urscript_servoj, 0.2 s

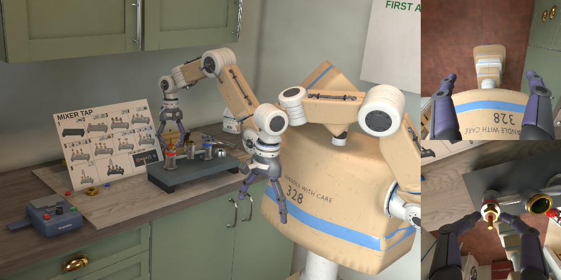R joints -4 143 -87 86 12 62 -60, 73 -695 178, 3 11 -99, -96 29 0, 35, tips 0 -26 146, 0 25 147. L joints 155 -15 -112 83 -49 66 -70, 283 -31 273, 0 0 -100, 0 -100 0, 126, tips 0 75 146, 0 -74 147. Torso joints 518. Base. Camera 1129 688 864, -63 -69 -35, -75 66 6
servoj([-0.0736, 2.4962, -1.5163, 1.5021, 0.2085, 1.0840, -1.0522]) # right
rq_move(184) # right
set_thumb([0.000, -0.026, 0.146]) # right
set_index([0.000, 0.025, 0.147]) # right
servoj([2.7100, -0.2555, -1.9606, 1.4518, -0.8626, 1.1438, -1.2139]) # left
rq_move(0) # left
set_thumb([0.000, 0.075, 0.146]) # left
set_index([0.000, -0.074, 0.147]) # left
set_torso([0.518])
set_base([0.000, 0.000, 0.0000])

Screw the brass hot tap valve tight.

servoj([-0.0228, 2.5553, -1.4215, 1.6125, -0.0529, 0.9509, -1.1913]) # right
set_thumb([0.000, -0.027, 0.146]) # right
servoj([2.7112, -0.2586, -1.9581, 1.4489, -0.8629, 1.1451, -1.2116]) # left
set_base([0.000, 0.000, 0.0002])
